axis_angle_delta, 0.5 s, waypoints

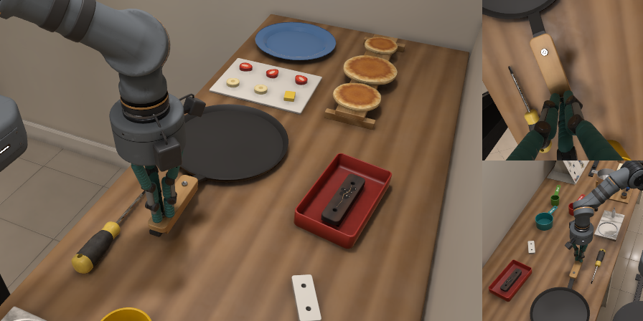R 420 157 63, 0 1 -100, 91 42 1, 9. Camera 758 -301 647, -30 70 -65, 91 40 1

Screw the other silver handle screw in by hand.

position: 0.0 -0.1 0.0; rotation: 0.00 0.01 -1.00 47.8; gripper: 0.7
